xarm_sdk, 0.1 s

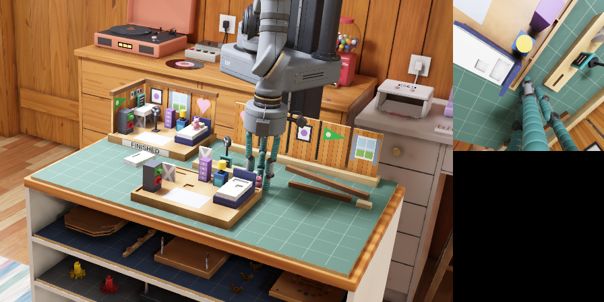R 384 375 35, 0 -1 -100, 18 -98 0, 31. Base. Camera 1374 1336 681, -62 -68 -38, -76 65 7
arm.set_servo_cartesian([384.4, 375.1, 35.1, 179.7, 0.1, 10.3])
arm.set_gripper_position(204)
base.move(0.0, 0.0, 0.0)

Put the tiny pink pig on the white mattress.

arm.set_servo_cartesian([384.5, 375.3, 32.4, 179.9, -0.1, 10.2])
arm.set_gripper_position(86)
base.move(0.0, 0.1, 0.0)
